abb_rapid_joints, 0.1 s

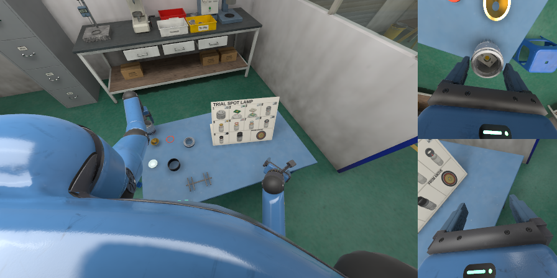R joints -12 -21 127 -29 -65 -143, 452 -237 160, 70 -30 -64, -39 -92 0, 94. L joints 42 43 48 0 -90 4, 522 609 100, 0 1 -100, -72 70 1, 76. Torso joints 788. Base. Camera 95 21 849, 50 16 -85, 31 -95 0
T_ROB_R: MoveAbsJ [-11.9,-21.1,127.4,-28.7,-65.0,-142.9], vmax, fine, tool0;
T_ROB_R: g_MoveTo 94.0;
T_ROB_L: MoveAbsJ [41.5,42.6,47.5,-0.3,-89.8,4.4], vmax, fine, tool0;
T_ROB_L: g_MoveTo 76.5;
Set_torso [787.8];
Set_base [0.0,0.0,0.0];

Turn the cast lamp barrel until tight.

T_ROB_L: MoveAbsJ [41.6,42.9,46.9,-0.4,-89.7,33.3], vmax, fine, tool0;
Set_base [0.0,0.2,0.0];
